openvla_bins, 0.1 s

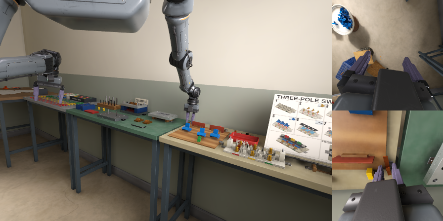R 165 74 1202, -10 96 25, -93 -18 32, 26. L -598 -57 879, -26 92 29, 89 11 44, 94. Base. Camera 334, 5 -98 -21

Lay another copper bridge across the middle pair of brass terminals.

128 129 128 128 128 128 70 128 128 128 128 128 128 255 128 128 128
